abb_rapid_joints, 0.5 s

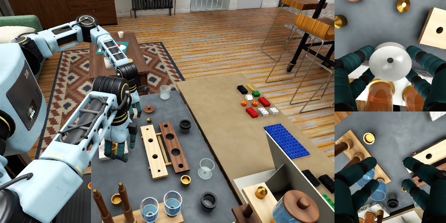R joints 112 60 -98 124 105 -93 3, 382 -201 230, 0 0 -100, 50 87 0, 35, tips 19 -26 131, 19 26 131, -19 26 131, -19 -25 131. L joints 98 40 -112 108 -89 72 -10, 440 134 78, 1 -1 -100, 23 -97 1, 42, tips 19 29 131, 19 -29 131, -19 -28 131, -19 28 131. Torso joints 583. Base. Camera 408 -603 731, 20 72 -67, 97 -25 2
T_ROB_R: MoveAbsJ [111.8,60.3,-97.7,124.2,105.1,-93.3,3.3], vmax, fine, tool0;
T_ROB_R: g_MoveTo 35.2;
T_ROB_R: Set_thumb [18.9,-25.8,131.4];
T_ROB_R: Set_index [18.6,25.6,130.8];
T_ROB_R: Set_middle [-18.6,25.9,131.1];
T_ROB_R: Set_ring [-18.6,-25.5,130.9];
T_ROB_L: MoveAbsJ [98.0,39.7,-112.0,108.0,-89.5,71.5,-9.8], vmax, fine, tool0;
T_ROB_L: g_MoveTo 41.9;
T_ROB_L: Set_thumb [18.7,29.0,130.6];
T_ROB_L: Set_index [18.6,-29.1,130.9];
T_ROB_L: Set_middle [-18.6,-28.3,130.6];
T_ROB_L: Set_ring [-18.6,28.5,130.8];
Set_torso [582.8];
Set_base [0.0,0.0,0.0];

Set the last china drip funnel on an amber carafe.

T_ROB_R: MoveAbsJ [111.6,60.3,-97.8,124.2,104.9,-93.1,3.3], vmax, fine, tool0;
T_ROB_R: g_MoveTo 35.4;
T_ROB_R: Set_thumb [18.8,-25.2,130.6];
T_ROB_R: Set_index [18.6,26.0,130.8];
T_ROB_R: Set_middle [-18.6,26.0,130.7];
T_ROB_R: Set_ring [-18.6,-25.9,130.9];
T_ROB_L: MoveAbsJ [107.5,36.6,-104.0,118.5,-79.1,80.1,-3.7], vmax, fine, tool0;
T_ROB_L: g_MoveTo 27.1;
T_ROB_L: Set_thumb [18.6,22.2,129.6];
T_ROB_L: Set_index [18.6,-17.0,128.9];
T_ROB_L: Set_middle [-18.6,-16.4,127.7];
T_ROB_L: Set_ring [-18.6,16.5,127.8];
Set_torso [583.9];
